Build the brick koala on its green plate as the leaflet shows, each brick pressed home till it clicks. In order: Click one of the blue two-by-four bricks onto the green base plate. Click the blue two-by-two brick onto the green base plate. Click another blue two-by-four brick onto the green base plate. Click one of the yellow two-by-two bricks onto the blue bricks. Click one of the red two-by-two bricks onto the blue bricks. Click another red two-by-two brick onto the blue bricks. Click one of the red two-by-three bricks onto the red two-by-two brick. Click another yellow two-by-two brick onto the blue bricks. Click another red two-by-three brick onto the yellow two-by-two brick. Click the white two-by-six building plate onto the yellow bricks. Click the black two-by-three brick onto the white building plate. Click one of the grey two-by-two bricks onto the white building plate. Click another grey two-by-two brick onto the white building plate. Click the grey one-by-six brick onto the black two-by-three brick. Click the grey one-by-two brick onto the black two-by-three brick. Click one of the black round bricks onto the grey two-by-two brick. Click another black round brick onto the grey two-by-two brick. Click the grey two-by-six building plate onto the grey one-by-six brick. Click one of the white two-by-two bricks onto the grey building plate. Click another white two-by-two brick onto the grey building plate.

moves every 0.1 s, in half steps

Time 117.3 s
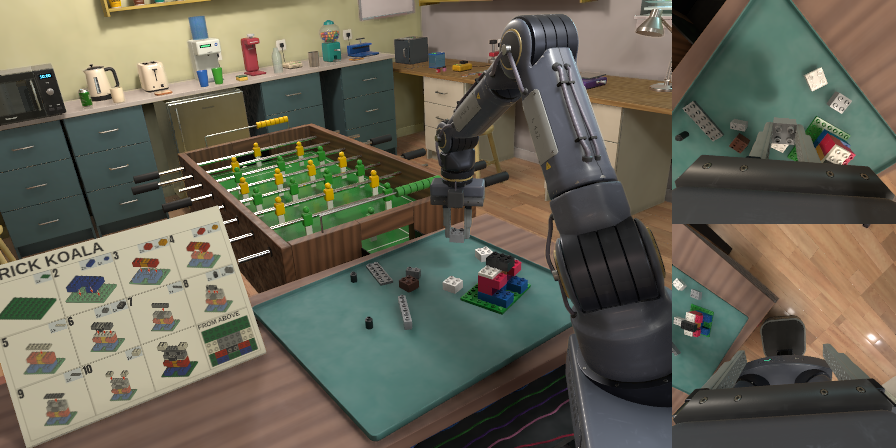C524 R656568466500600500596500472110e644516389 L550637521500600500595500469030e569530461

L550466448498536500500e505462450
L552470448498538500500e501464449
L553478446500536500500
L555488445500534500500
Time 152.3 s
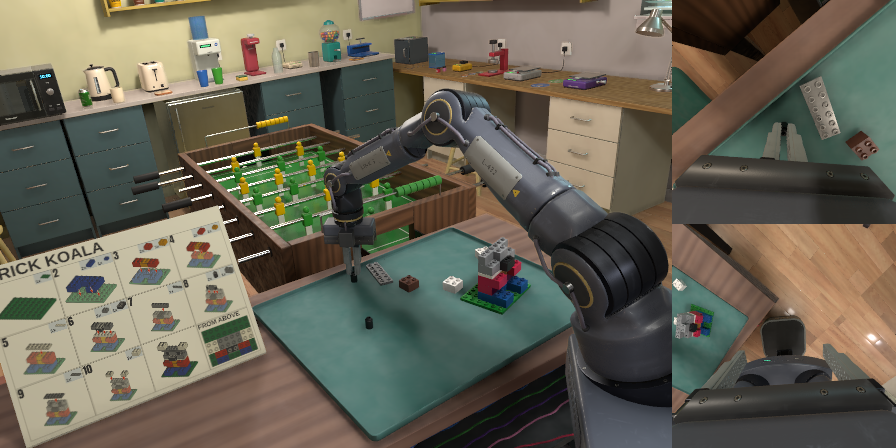C524 R656568466500600500596500472110e645516389 L490654520500600500598500478008e540558473

L511454494500502500500
L539442488502512500500
L570450479500522500500
L583458475500530500500
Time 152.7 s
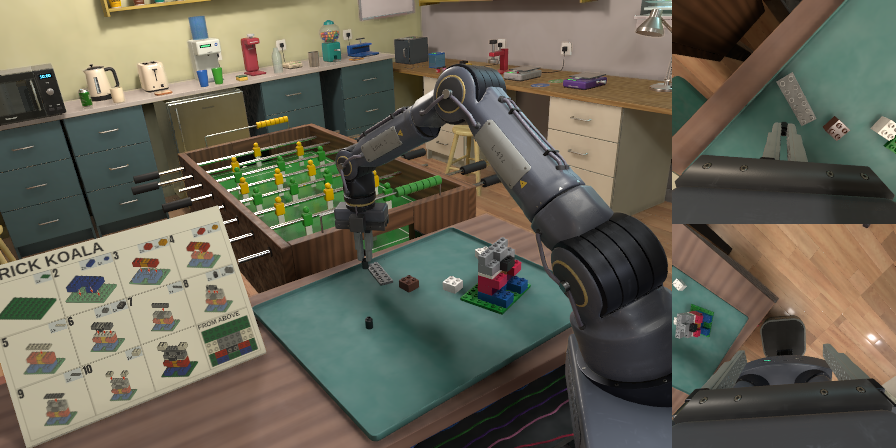C524 R656568466500600500596500472110e645516389 L497645518500600500595500470008e545547469

L577466476500534500500
L571472477500538500500
L570472479500538500500
L574470479500538500500
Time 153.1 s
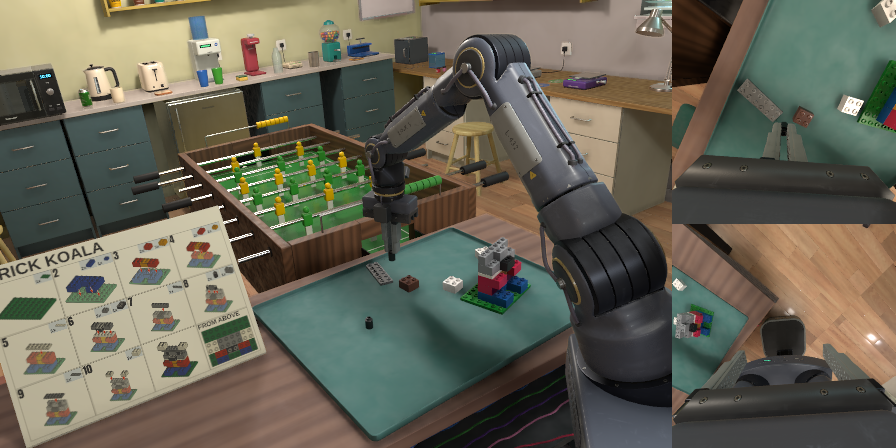C524 R656568466500600500596500472110e644516389 L513639514500600501584501446008e552536462

L573470477500538500500e528460467
L573472477498538500500
L570472479498536500500
L570472479500536500500
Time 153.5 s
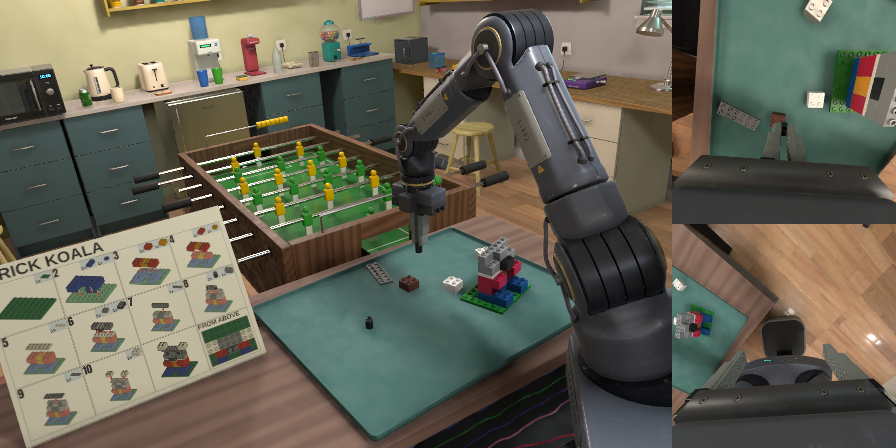C524 R656569466500600500596500472110e644516389 L528633510500600500567500426008e557527454

L573470477500538500500
L571470477500538500500
L573470477500538500500
L573472477498536498500
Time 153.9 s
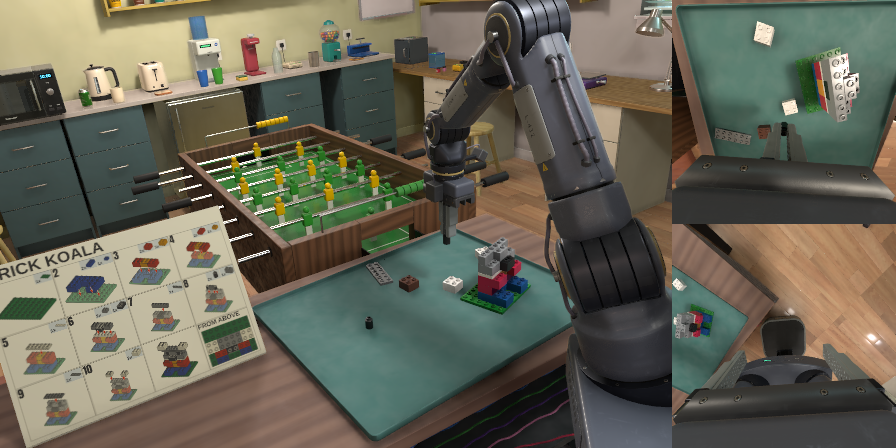C524 R656568466500600500596500472110e644516389 L542628505499600501544501410008e559521445

L573474477498538498500
L573476477500538500500
L575480477500538500500
L579490476500534500500
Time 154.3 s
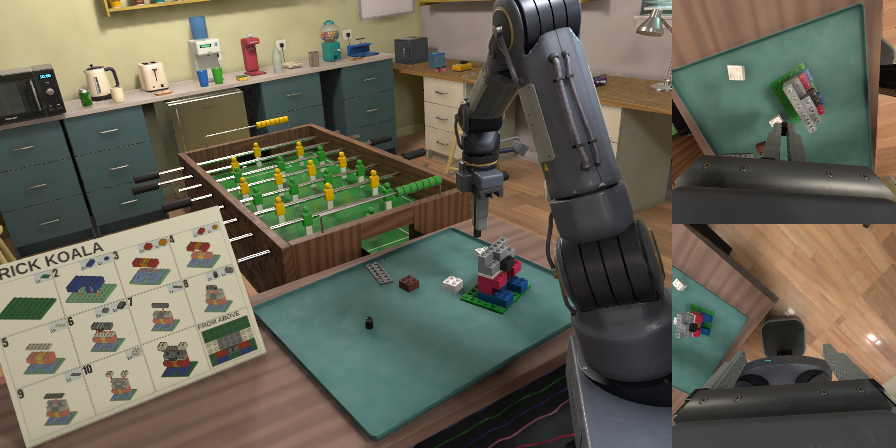C524 R656568466500600500596500472110e644516389 L557623501500600500518500402008e560518438

L581502475500528500500
L570508479500518500500
L549512484500508500500
L525508489
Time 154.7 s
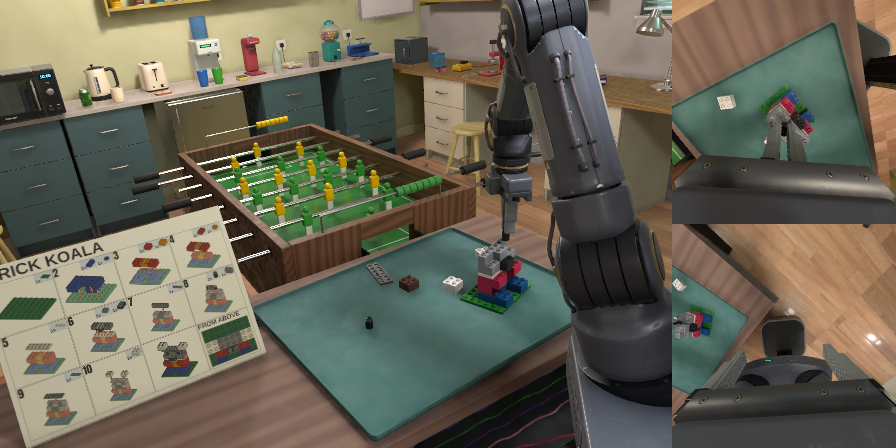C524 R656568466500600500596500472110e644516389 L572625497500600500504500400008e562517436

L510502494
L502498498
hold
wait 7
L500510498
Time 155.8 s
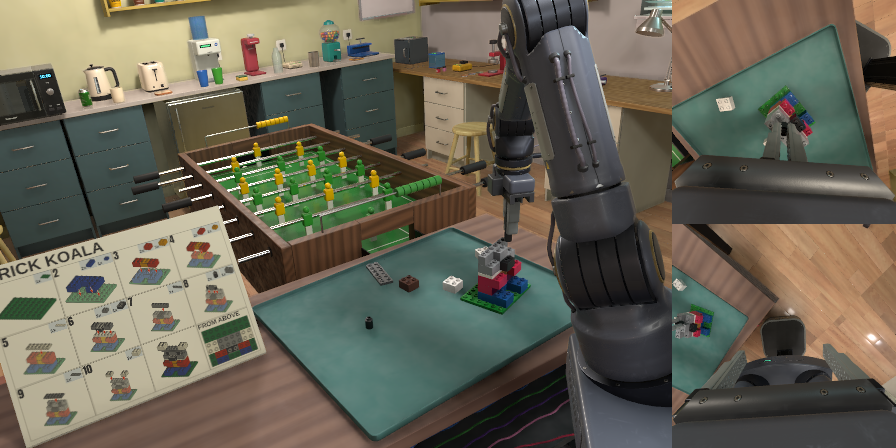C524 R656568466500600500596500472110e644516389 L572625497500600500504500400008e562517437

L498520498
L497526497
L497522497
L497514495
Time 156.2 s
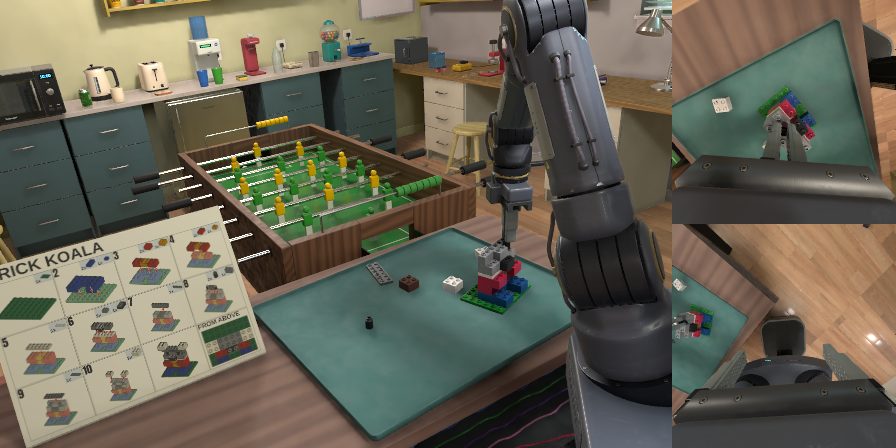C524 R656569467500600500596500472110e644516389 L571630497500600500504500400008e563518440

L499508496
hold
L500502498
L500506498
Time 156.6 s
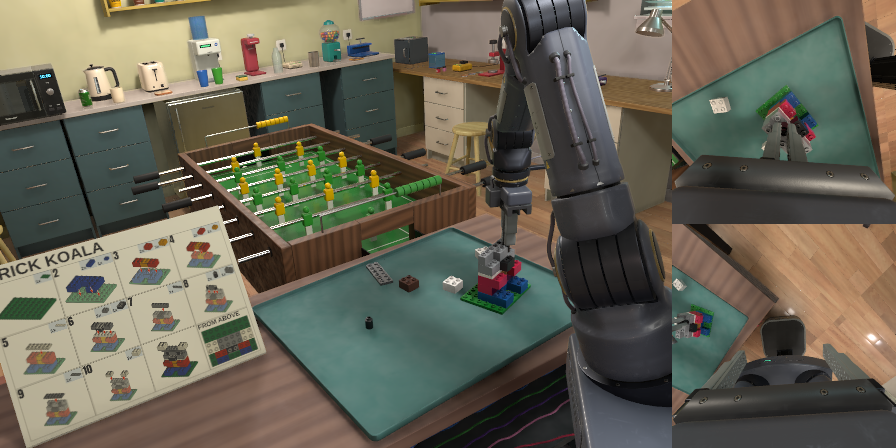C524 R656568466500600500596500472110e644516389 L571631497500600500504500400008e563518440

L500512498
L500512498
L500510498
hold
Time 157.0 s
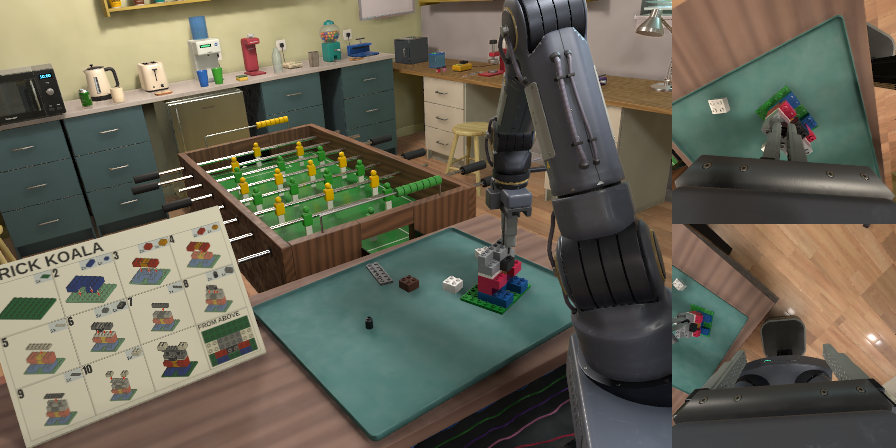C524 R656568466500600500596500472110e644516389 L571632497500600500504500400008e563519441

hold
L500504498500500500505
L500500498
L500498498
hold
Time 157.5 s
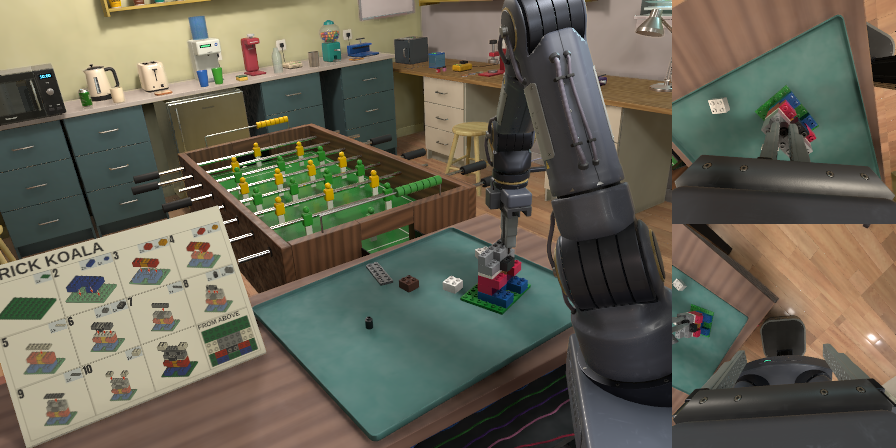C524 R656569467500600500596500472110e644516389 L571632497500600500504500400013e563519441

hold
hold
hold
L500482498
L497468497
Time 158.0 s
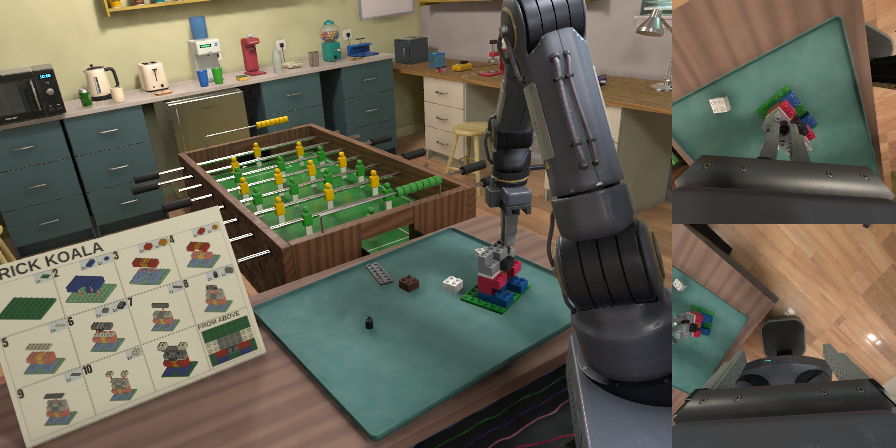C524 R656568467500600500596500472110e644516389 L571630497500600500504500400013e563518440

L474464488500498500500
L445474478500492500500
L421492470500482500500
L407506467500474500500
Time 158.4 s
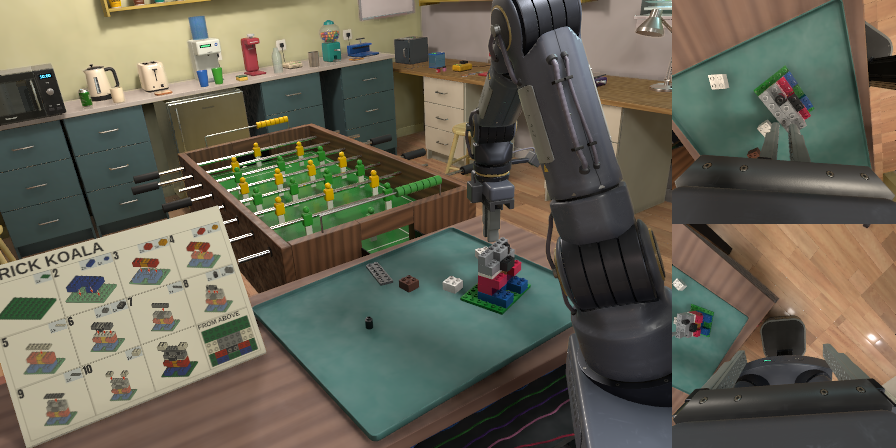C524 R656568466500600500596500472110e644516389 L559626493500600500513500401013e558517433

L399512464500468500500
L399514464500468500500
L399514464500468500500
L397514465500466502500
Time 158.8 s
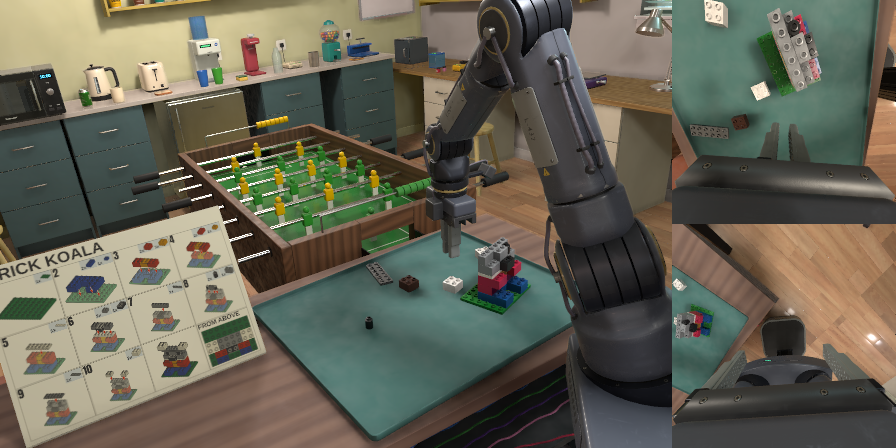C524 R656568466500600500596500472110e644516389 L537630486501600500536500407013e553517431

L399514464500466502500e494506511
L401514464500468500500
L401516464500468500500
L401522464500466502500
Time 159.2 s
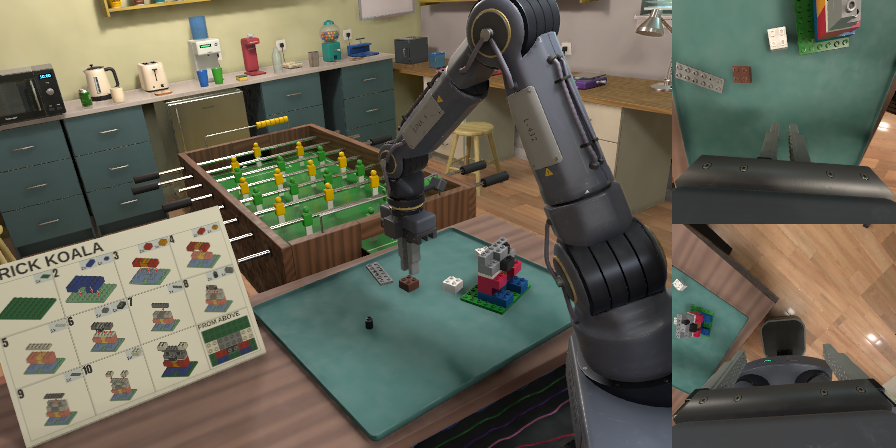C524 R656568466500600500596500472110e644516389 L516633479501600500557499418013e551519434

L409534466500468502500
L417544469500470502500
L430550474502476500500
L447548480502486500500
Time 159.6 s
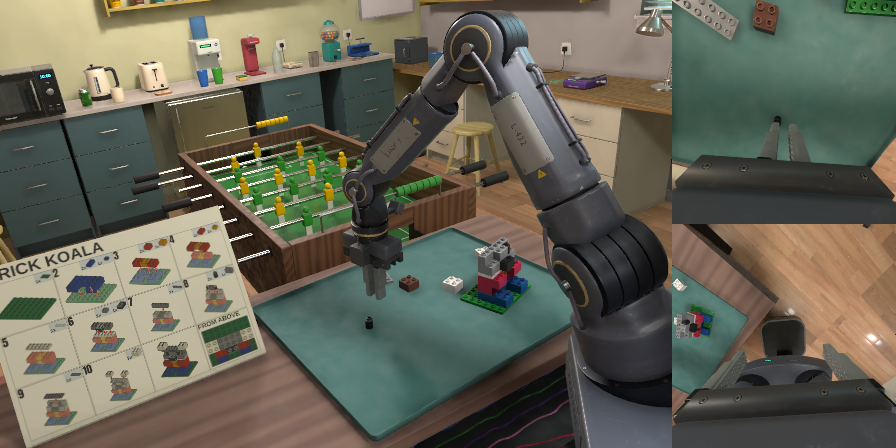C524 R656568467500600500596500472110e645516389 L501642474501600500571500430013e545526444

L465540484500492502500
L479528491
L491512496
hold
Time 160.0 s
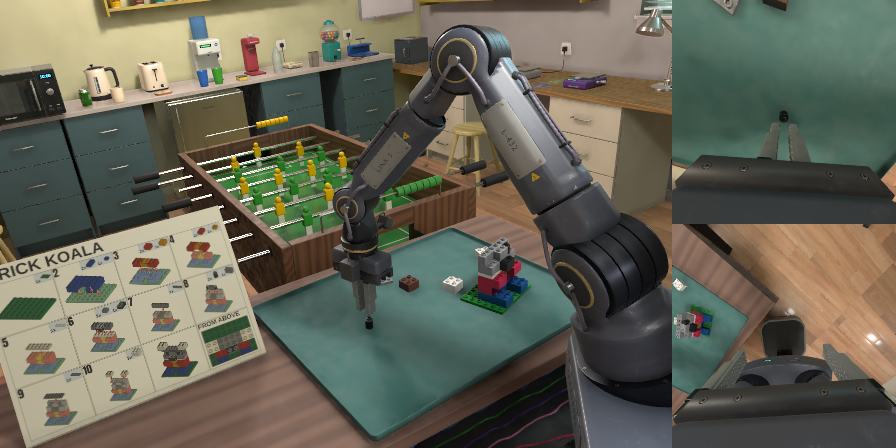C524 R656568466500600500596500472110e645516389 L495648472500600500573500432013e541530448

hold
L502498498
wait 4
L500510498
L500522498
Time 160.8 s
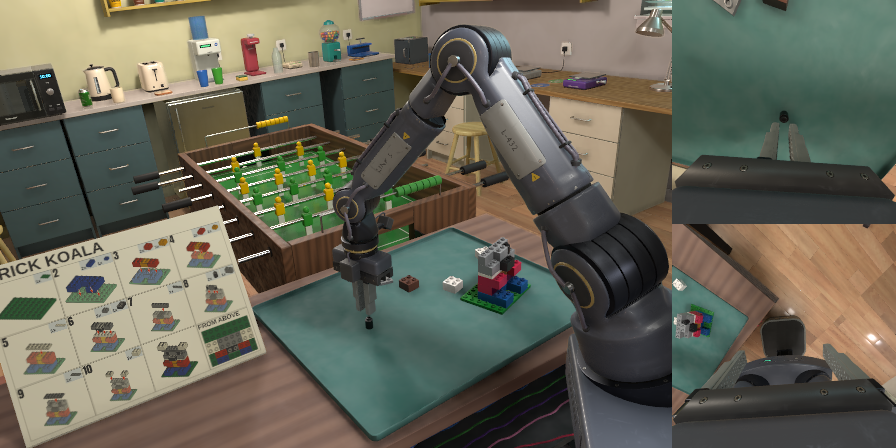C524 R656568466500600500596500472110e645516389 L495648472500600500573500432013e541531448

L500528498
L502524498
L502514498
hold
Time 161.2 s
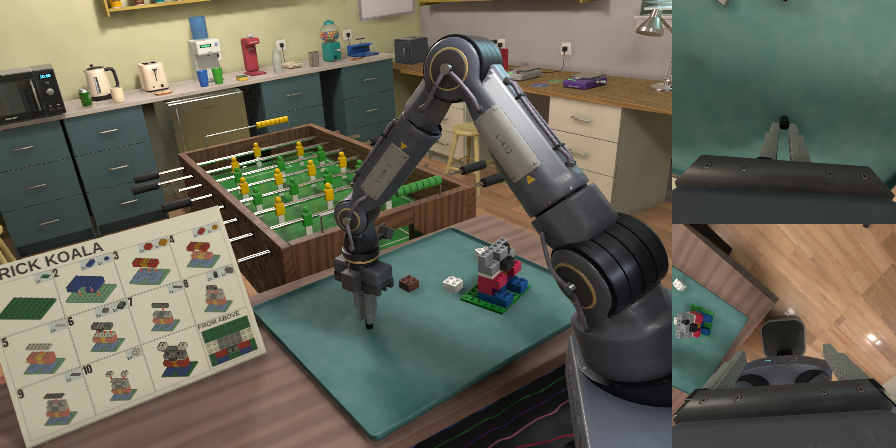C524 R656568466500600500596500472110e645516389 L495654472500600500573500432013e539534451

L501498496
hold
L500498498500500498497
hold
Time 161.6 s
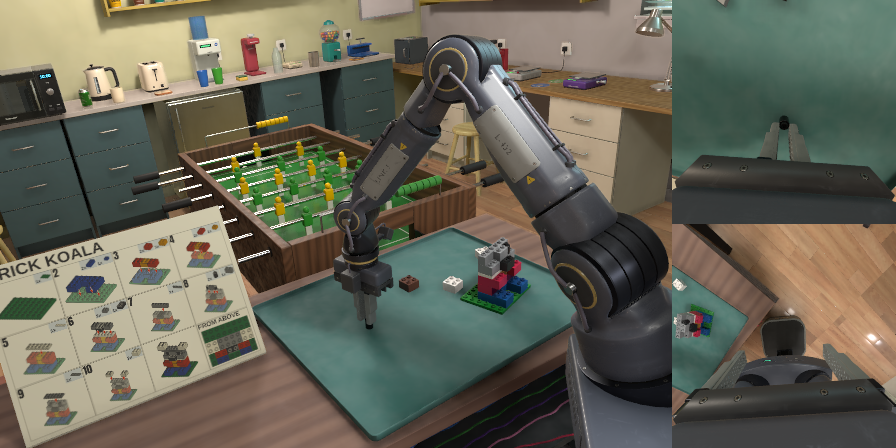C524 R656568466500600500596500472110e645516389 L495654472501600500573499432013e539534451

hold
L501498496502500502497
hold
L503498497500500500500
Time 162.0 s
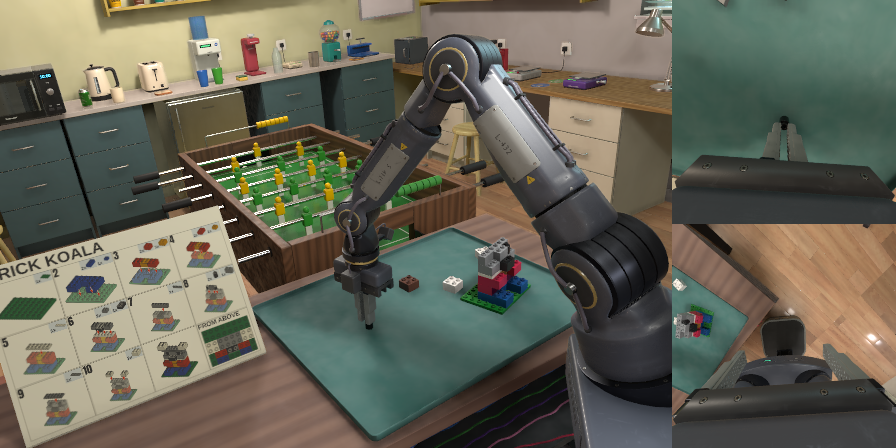C524 R656568466500600500596500472110e645516389 L495654472500600500573500432008e539534450

L502498498
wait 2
L500498498
hold
L500494498
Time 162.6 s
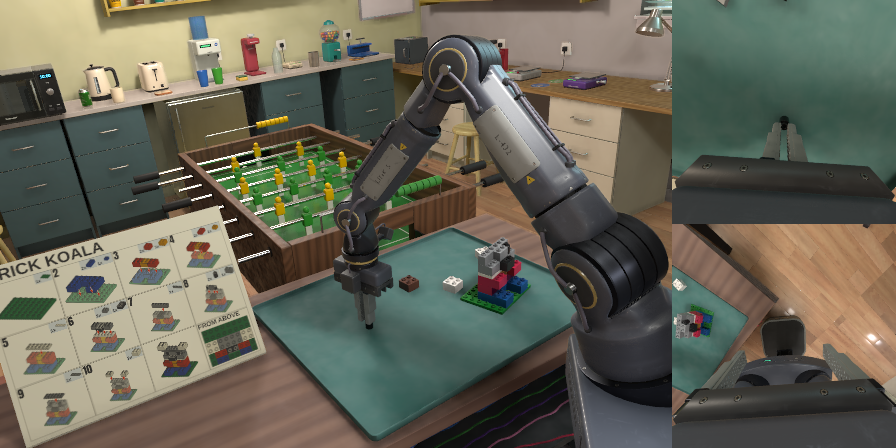C524 R656568466500600500596500472110e645516389 L495654472500600500573500432008e538534451

L504474499
L512452501500498500500
L543440507500488500500e543460473
L575438512500478500500e559452466
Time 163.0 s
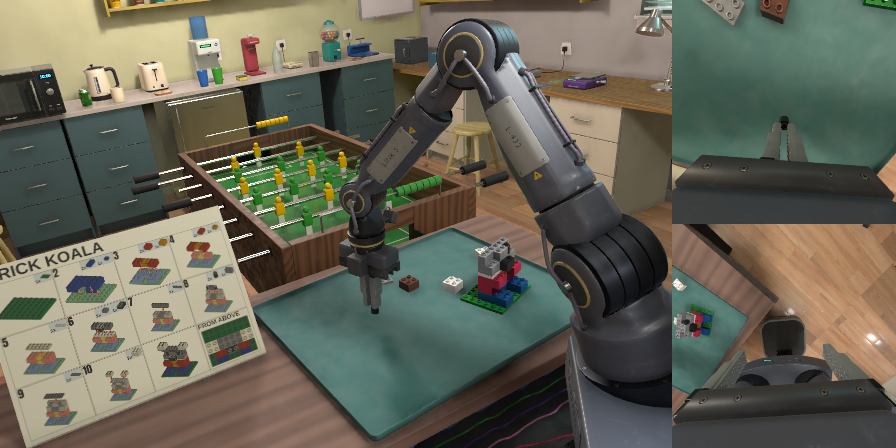C524 R656568466500600500596500472110e645516389 L499646473500600500576500435008e543528447

L595440517500470500500e558450458
L600442518500464500500
L600444518500462500500
L600446520500460500500
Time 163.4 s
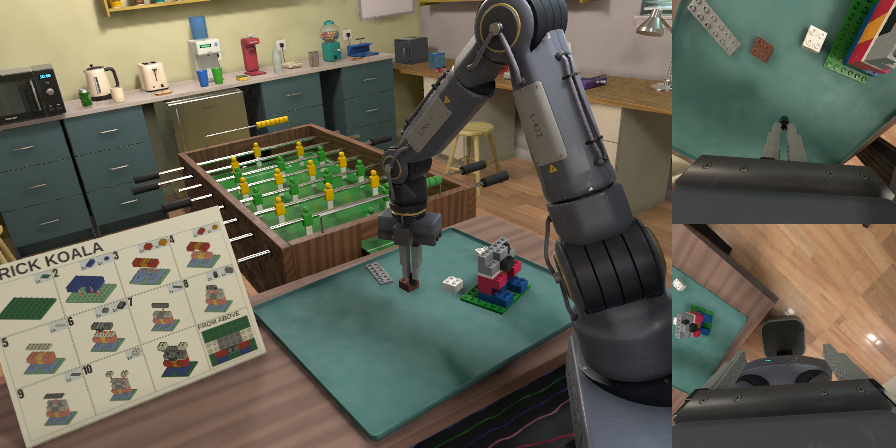C524 R656569466500600500596500472110e644516389 L521633477500600500590500457008e554519436

L600446520500460500500
L602444520500460500500
L602448518500460500500
L604458519500460498500
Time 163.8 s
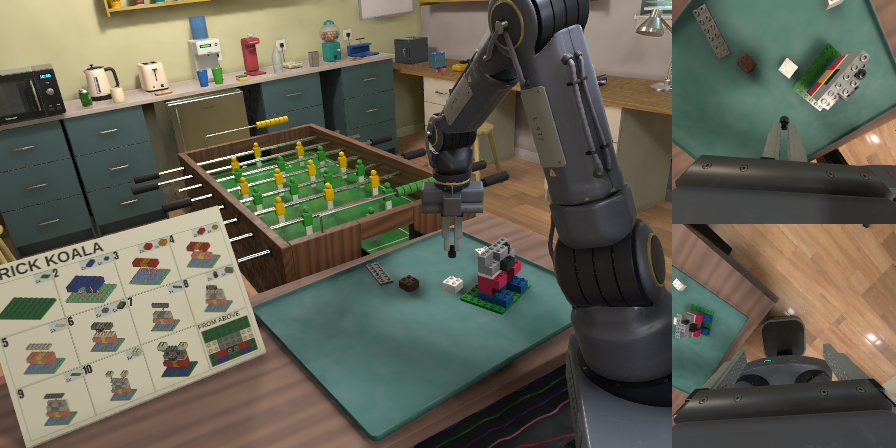C524 R656569466500600500596500472110e644516389 L539623481499600500598501481008e555515423

L606480519500464498500
L602502520500468498500
L577518513500480500500
L552522507
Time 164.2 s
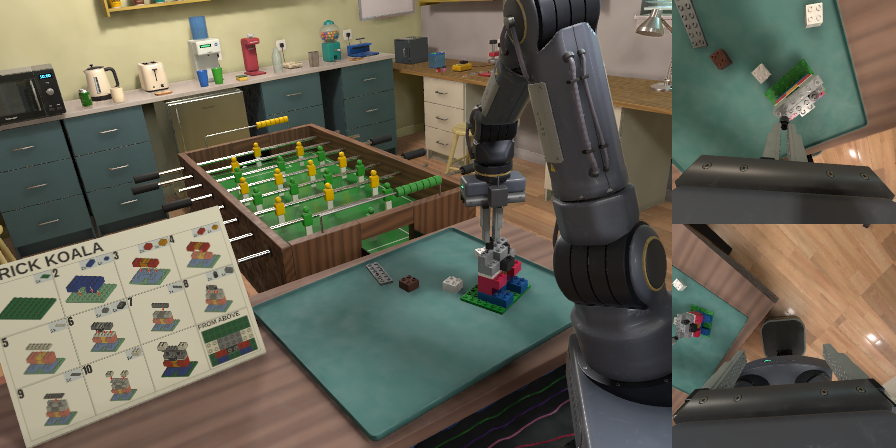C524 R656569467500600500596500472110e644516389 L560623485499600500600501503008e559514425

L524514501500498498500
hold
L500500498
hold
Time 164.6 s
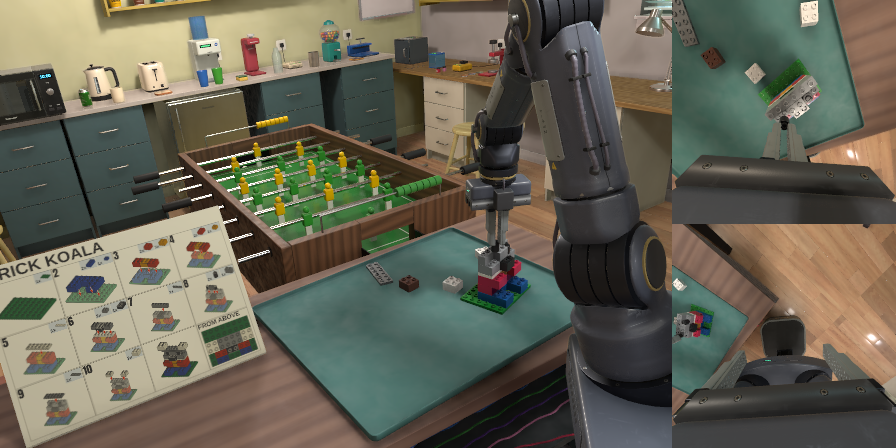C524 R656568466500600500596500472110e644516389 L562625486500600500600500504008e562514427

hold
hold
hold
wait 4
L501508496
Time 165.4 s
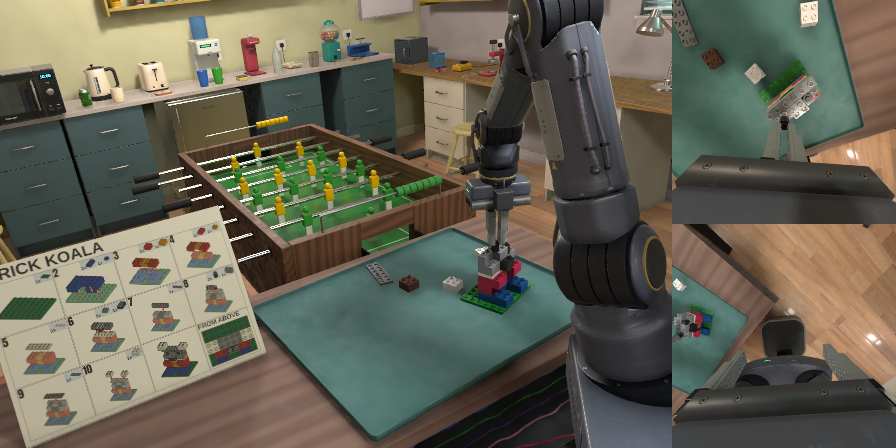C524 R656569466500600500596500472110e644516389 L562625486500600500600500504008e562514427

L501520496
L502526500
L502522502
L502514502
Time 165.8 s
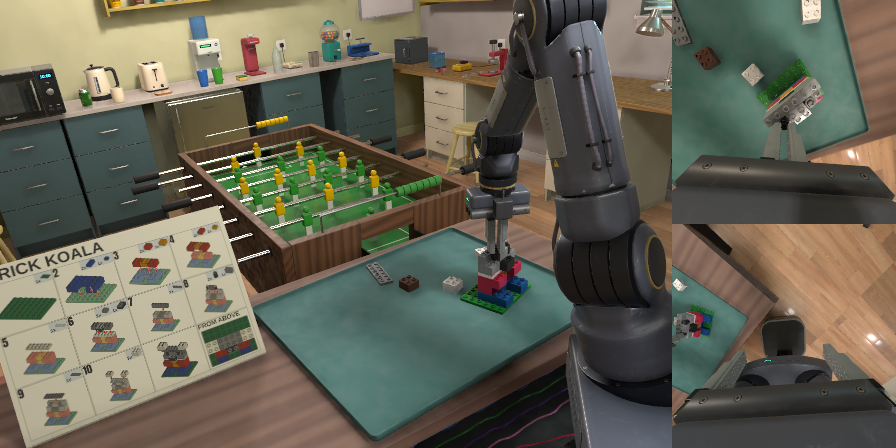C524 R656569467500600500596500472110e644516389 L562630487500600500600500504008e565515432

hold
L500502498
L500504498
L501508496
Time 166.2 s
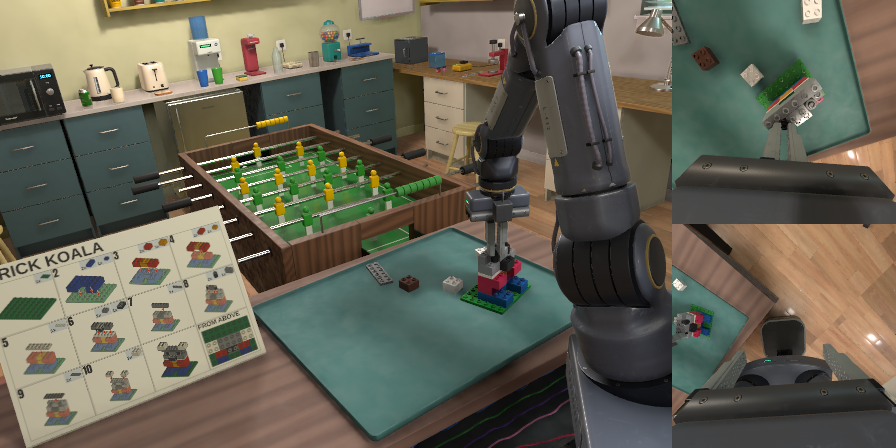C524 R656568466500600500596500472110e644516389 L562631487500600500600500504008e565515433

L501510496
L501510496
L500510498
hold
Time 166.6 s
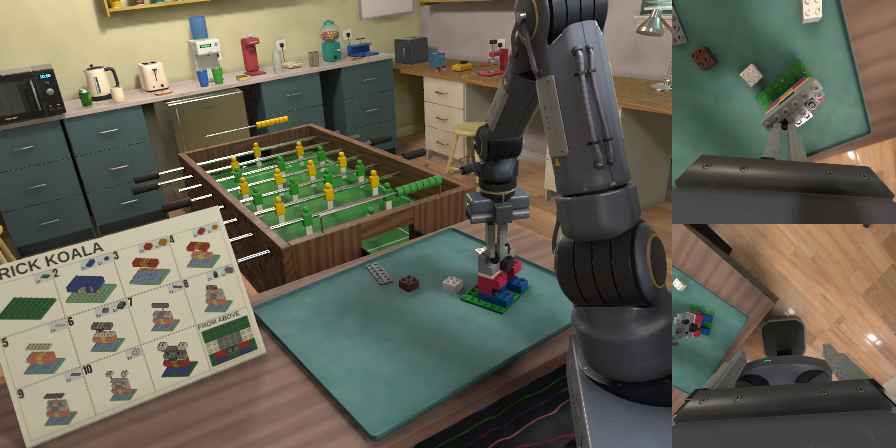C524 R656568466500600500596500472110e644516389 L562632487500600500600500504008e566515434

L500510498
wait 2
L500504498500500502505
L500500498
L500498498
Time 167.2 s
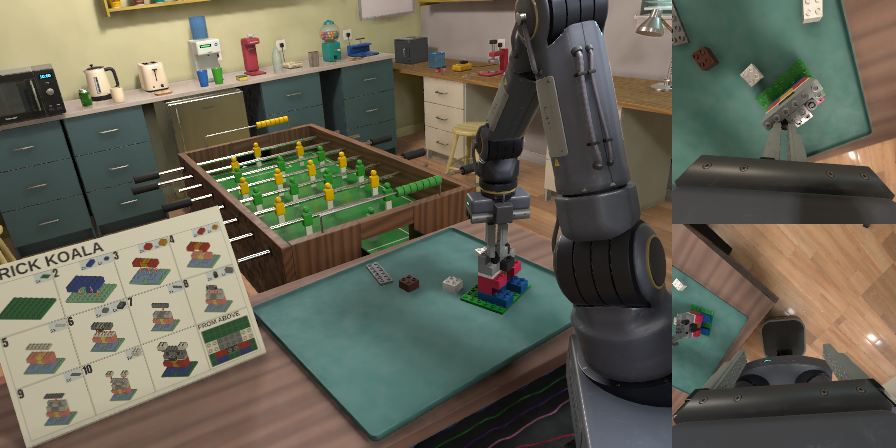C524 R656569466500600500596500472110e644516389 L562632487500600500600500504012e566515434

hold
hold
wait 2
L500484498
L498470500
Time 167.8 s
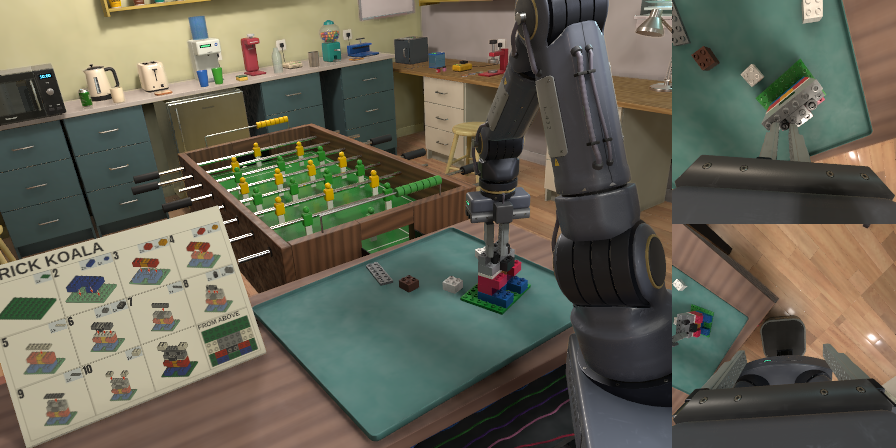C524 R656569467500600500596500472110e644516389 L562631487499600500600501503013e566515433

L479468512500498498500
L455480527500496500500
L434502541500492500500
L422522548500488500500
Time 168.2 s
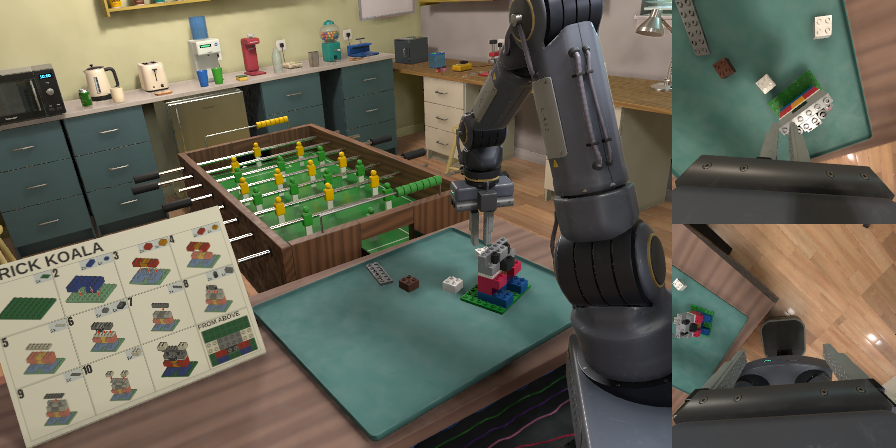C524 R656568466500600500596500472110e644516389 L556627491500600500600500505013e564516435

L417530551500486500500e509534580
L415532553500486500500
L415530553502488500500
L417530551502488500500
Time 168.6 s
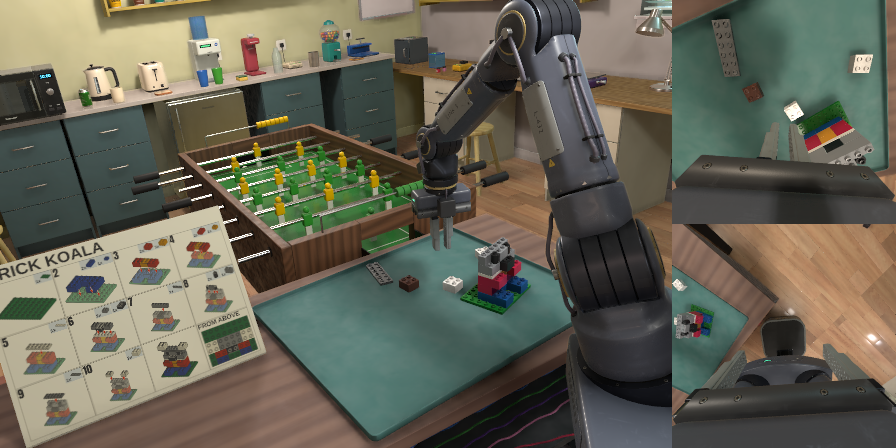C524 R656568467500600500596500472110e644516389 L536634504500600500599500516013e564524452

L417530551502486502500
L417530551502486502500
L419532552502486500500
L424532549500488500500
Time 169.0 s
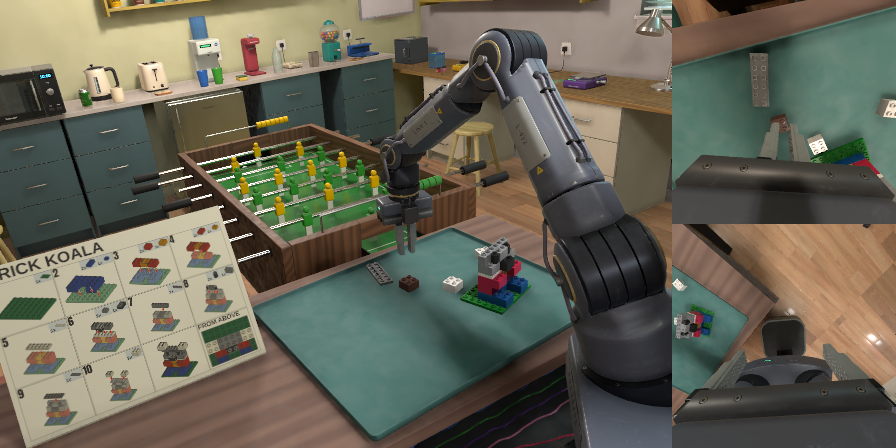C524 R656568467500600500596500472110e644516389 L520640513500600500597500524013e557536465

L431530542500490500500
L446526533502494500500
L460520524502496500500
L474512517
